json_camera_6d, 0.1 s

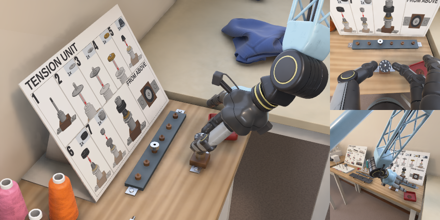R 89 59 1124, -60 46 66, 42 -52 74, 38, tips 0 -32 176, 30 105 170, 0 29 178, -30 106 171. Camera 778, 2 -82 -58
{"arm": {"position": [0.089, 0.059, 1.124], "rotation": [-0.683, -0.720, -0.123, 0.417, -0.522, 0.744], "gripper": 0.038, "thumb": [0.000, -0.032, 0.176], "index": [0.030, 0.105, 0.170], "middle": [0.000, 0.029, 0.178], "ring": [-0.030, 0.106, 0.171]}}

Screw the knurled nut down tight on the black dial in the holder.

{"arm": {"position": [0.089, 0.056, 1.123], "rotation": [-0.691, -0.715, -0.106, 0.425, -0.520, 0.741], "gripper": 0.041, "thumb": [0.000, -0.033, 0.176], "index": [0.030, 0.119, 0.161], "middle": [0.000, 0.031, 0.178], "ring": [-0.030, 0.120, 0.161]}}
